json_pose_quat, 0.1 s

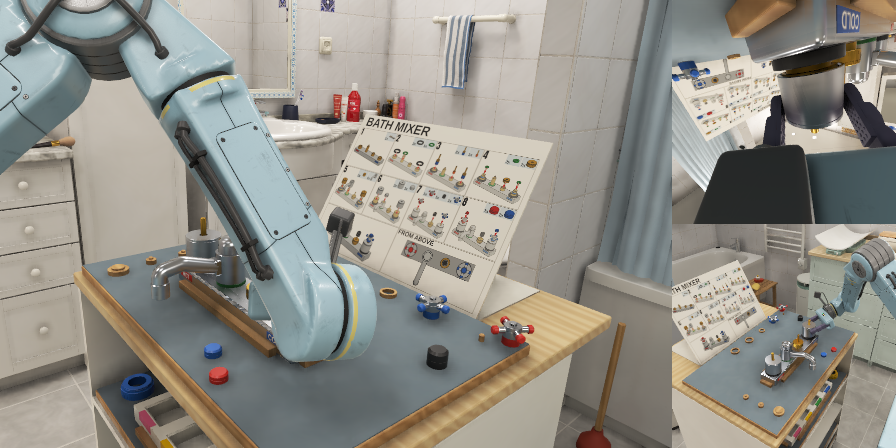R 578 -89 892, 59 71 -38, -77 64 1, 54. Base. Camera 188 -541 1179, 64 70 -30, 75 -66 4
{"arm": {"position": [0.578, -0.089, 0.892], "rotation": [0.505, -0.349, 0.753, 0.238], "gripper": 0.054}, "base": [0.000, 0.000, 0.000]}

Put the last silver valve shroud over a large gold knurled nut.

{"arm": {"position": [0.578, -0.089, 0.887], "gripper": 0.045}}
